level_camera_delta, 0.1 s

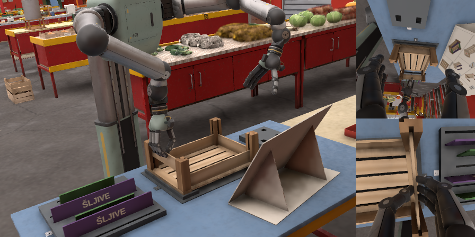R -110 609 1341, 2 97 -23, -83 -12 -54, 0, tips 0 -10 144, 23 8 146, 0 8 147, -23 8 146. L 308 469 1604, -43 86 -28, 56 1 -83, 126, tips 0 76 145, 23 -74 147, 0 -74 147, -23 -74 147. Base. Camera 722, -3 34 94, 100 10 0

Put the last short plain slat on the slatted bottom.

R500536501500500500500t500524486i500486493m500485493r500486493 L500500500500500500500t500500500m500500500r500500500 B500500500
